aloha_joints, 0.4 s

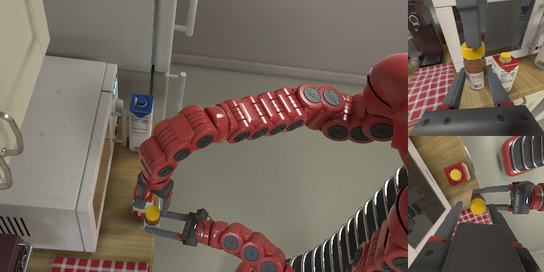R joints 13 34 -22 3 9 -36 149, 662 33 212, 0 0 -100, -90 44 0, 59. L joints -22 -1 22 31 2 -17 -137, 659 45 132, 94 -21 -26, -22 -98 0, 42. Torso joints 789. Camera 645 564 1280, -8 -58 -81, -99 -5 14
[-0.380, -0.017, 0.378, 0.546, 0.041, -0.290, -2.390, 0.53, 0.230, 0.594, -0.384, 0.044, 0.151, -0.632, 2.598, 0.74, 0.789]

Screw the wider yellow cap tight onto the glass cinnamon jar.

[-0.517, 0.033, 0.275, 0.454, -0.242, -0.264, -2.334, 0.40, 0.348, 0.585, -0.381, 0.061, 0.131, -0.647, 2.601, 0.74, 0.789]
